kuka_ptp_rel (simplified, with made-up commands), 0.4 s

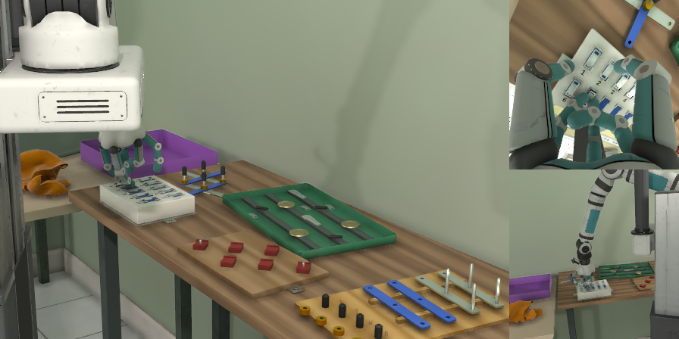R joints -88 58 100 139 -19 26, 129 537 66, 22 11 -97, 20 -98 -7, 49, tips 0 -59 147, 56 -18 146, -12 -17 94, -10 14 147, -16 -6 147. Torso joints 866. Camera 193 -1296 634, 11 95 -29, 99 -11 1

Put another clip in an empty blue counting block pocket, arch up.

PTP_REL {A1 0.27, A2 0.10, A3 0.31, A4 -1.35, A5 0.89, A6 0.73}
GRIP(48.0)
